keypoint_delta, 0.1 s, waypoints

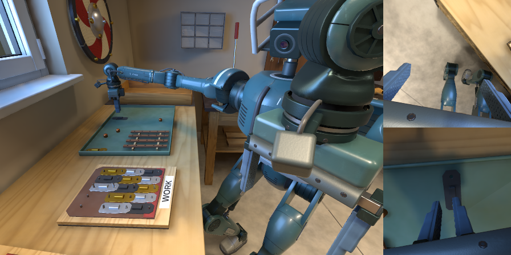R -387 388 945, 1 100 -1, -18 1 98, 19. L 125 205 167, 0 100 0, -58 0 82, 110. Base. Camera 455, 1 46 89, 100 -2 0

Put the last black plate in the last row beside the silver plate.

R499519509494500499503499501 L500500500 B500500500
